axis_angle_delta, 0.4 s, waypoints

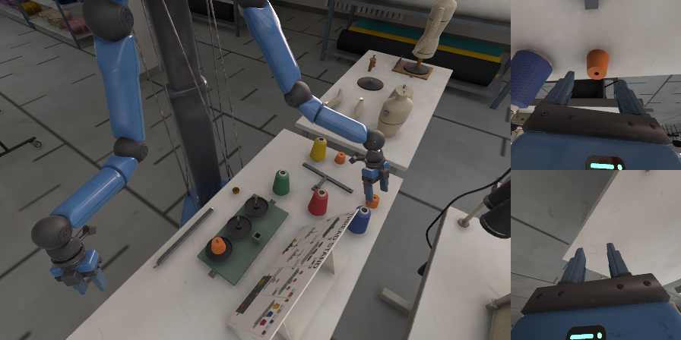R 434 -551 134, 19 -8 -98, 40 92 0, 40. L 633 423 68, 42 1 -91, -1 100 0, 76. Base. Camera 901 -305 884, -57 36 -74, 55 84 -1

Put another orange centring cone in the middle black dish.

right position: 0.0 0.0 0.0; rotation: 0.15 -0.99 0.09 0.1
left position: 0.0 0.0 -3.8
